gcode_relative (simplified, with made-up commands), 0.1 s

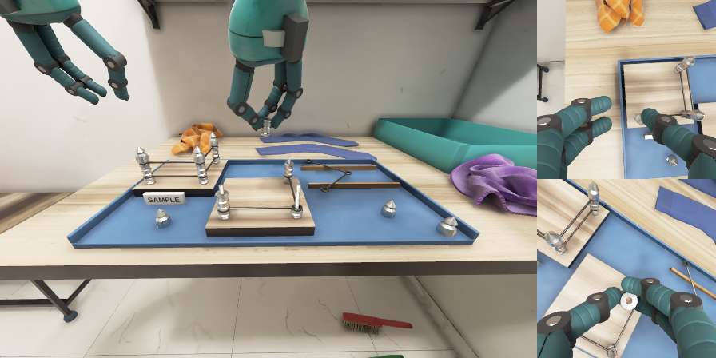R 486 2 156, 51 7 -86, 53 -81 25, 5, tips 0 -13 145, 12 3 145, -12 14 146. L 520 257 195, 45 -5 -89, -11 -99 0, 29, tips 0 23 145, 12 -23 147, -12 -22 146. Base. Head -1 28. Camera 193 -1 202, 89 -1 -46, -1 -100 0

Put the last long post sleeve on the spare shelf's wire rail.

T1 G91 G1 X-20.0 Y-9.7 Z-0.2 A0.0 B0.0 C0.0 S0.0
